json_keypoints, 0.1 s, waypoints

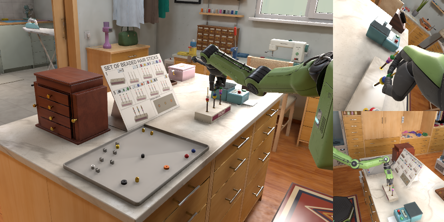R 405 -736 128, 0 1 -100, -45 -89 0, 2, tips 18 34 106, 19 57 108, 7 44 68, -10 41 60. Base. Camera 334 673 551, 20 -91 -36, -97 -23 4
{"arm": {"points": [405.4, -736.5, 248.4, 410.0, -725.9, 128.5, 400.2, -745.5, 128.4], "thumb": [17.5, 33.5, 106.4], "index": [19.0, 56.7, 107.6], "middle": [6.6, 44.3, 67.6], "ring": [-10.2, 41.1, 59.7]}, "base": [0.0, 0.0, 0.000]}

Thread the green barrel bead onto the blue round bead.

{"arm": {"points": [406.3, -736.5, 237.5, 410.5, -726.5, 117.6, 401.3, -745.1, 117.5], "thumb": [17.2, 34.5, 106.1], "index": [19.5, 53.6, 105.8], "middle": [6.6, 44.3, 66.3], "ring": [-10.2, 41.3, 58.4]}, "base": [0.1, 0.0, 0.000]}
